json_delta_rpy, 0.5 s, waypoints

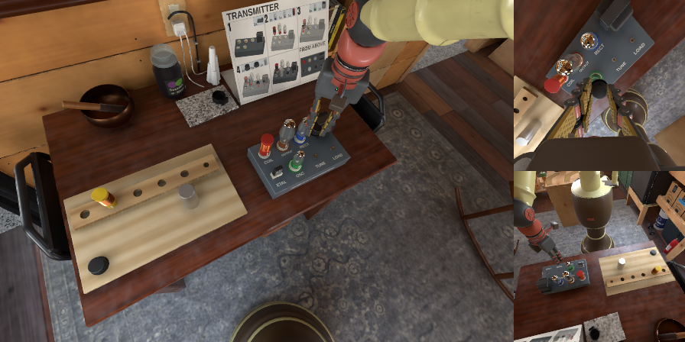R 709 -90 227, -1 0 -100, -47 -88 0, 25. Camera 381 184 707, 42 -17 -89, -19 -98 10

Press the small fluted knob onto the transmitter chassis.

{"arm": {"position": {"x": 15.5, "y": -83.1, "z": -7.0}, "rotation": {"roll": -0.2, "pitch": -0.2, "yaw": -30.6}, "grip": 0.00}}
